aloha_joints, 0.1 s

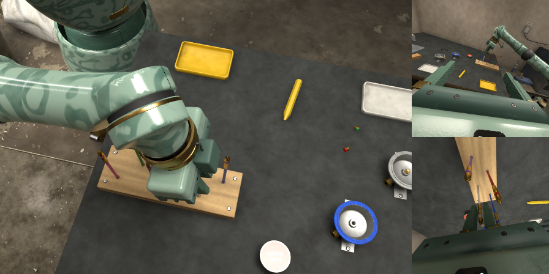R joints 124 20 -79 55 129 -112 30, 734 -147 114, 21 18 -96, -67 74 0, 14. L joints -47 72 100 141 141 -35 173, 455 258 241, 67 -74 -10, -74 -67 6, 110. Torso joints 105. Camera 861 -239 627, -32 24 -92, 60 80 0
[-0.828, 1.264, 1.749, 2.463, 2.455, -0.618, 3.017, 1.00, 2.160, 0.350, -1.384, 0.953, 2.248, -1.959, 0.527, 0.13, 0.105]

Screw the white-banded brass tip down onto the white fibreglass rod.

[-0.828, 1.263, 1.749, 2.463, 2.457, -0.619, 3.015, 1.00, 2.121, 0.269, -1.255, 0.753, 2.338, -2.135, -0.009, 0.13, 0.105]
